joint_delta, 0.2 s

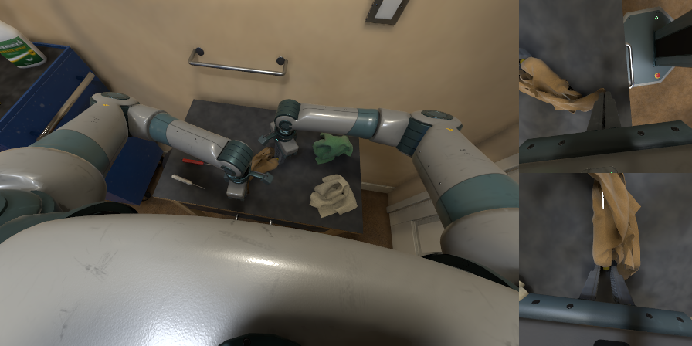R joints 63 18 -94 100 62 -83 -37, 505 -13 775, 0 1 -100, 85 53 0, 24. L joints 59 31 -101 135 52 -92 16, 326 102 806, 0 0 -100, -100 2 0, 2. Torso joints 769. Base. Camera 115 10 1471, 41 6 -91, 15 -99 0

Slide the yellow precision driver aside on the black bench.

R500500500500501500500494 L500500500500500500500501 B500500500
